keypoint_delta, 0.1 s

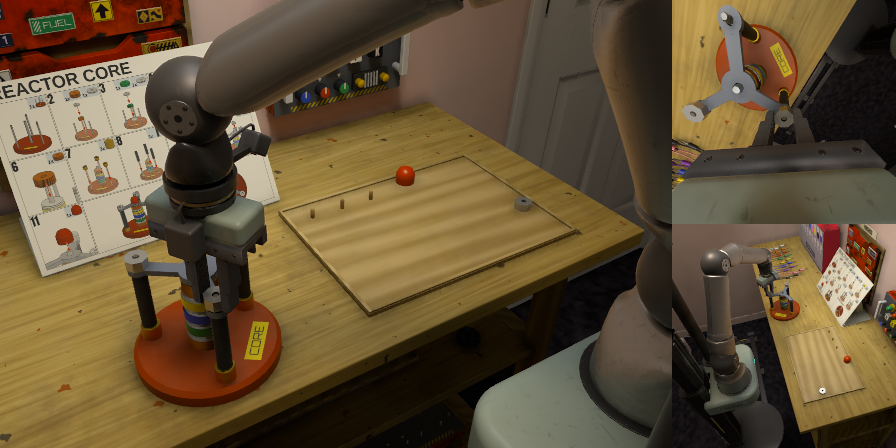R -125 465 526, 0 100 -1, 90 0 -43, 25. Base. Camera 1479, 1 58 82, 100 -1 0

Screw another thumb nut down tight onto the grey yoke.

R499500500520500507480500494 B500500500
